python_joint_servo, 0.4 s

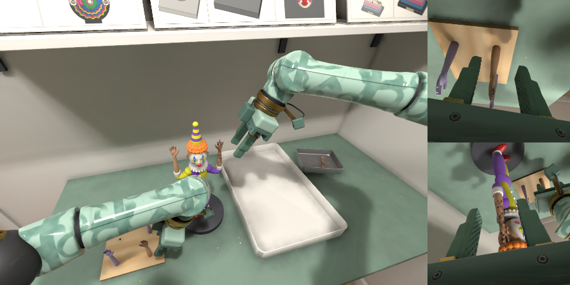R joints 111 65 -96 109 132 -81 -4, 492 -242 292, 16 43 -89, -94 35 0, 44. L joints 78 -3 -95 80 115 -140 -148, 435 5 83, 12 45 -89, -96 28 2, 42. Torso joints 300. Base. Camera 161 -34 599, 73 -31 -61, -39 -92 0
right.servo_j([1.932, 1.129, -1.672, 1.904, 2.297, -1.415, -0.067])
right.gripper.move(0.044)
left.servo_j([1.355, -0.060, -1.666, 1.399, 1.998, -2.439, -2.583])
left.gripper.move(0.042)
torso.move(0.300)
base.move(0.000, 0.000, 0.000)

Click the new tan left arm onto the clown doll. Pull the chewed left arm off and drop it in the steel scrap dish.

right.servo_j([1.924, 1.109, -1.669, 1.880, 2.292, -1.407, -0.074])
left.servo_j([1.318, -0.070, -1.648, 1.362, 1.929, -2.425, -2.629])
